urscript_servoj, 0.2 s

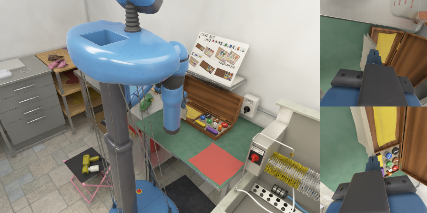R joints -41 7 109 -15 -99 -53, 453 39 1027, 38 0 -93, 93 0 38, 2. L joints 4 -7 126 2 -96 86, 451 238 1027, 38 0 -93, 93 0 38, 2. Torso joints 817. Base. Camera -586 -886 1949, 55 62 -56, 75 -66 0
servoj([-0.7234, 0.1303, 1.9009, -0.2587, -1.7301, -0.9278]) # right
rq_move(250) # right
servoj([0.0764, -0.1297, 2.1927, 0.0283, -1.6754, 1.5071]) # left
rq_move(249) # left
set_torso([0.817])
set_base([0.000, 0.000, 0.0000])

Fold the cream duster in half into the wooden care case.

servoj([-0.6937, 0.1769, 1.8283, -0.2687, -1.6669, -0.9487]) # right
rq_move(255) # right
servoj([0.0824, -0.0722, 2.1230, 0.0312, -1.6264, 1.5006]) # left
rq_move(255) # left
set_base([0.000, 0.000, -0.0001])
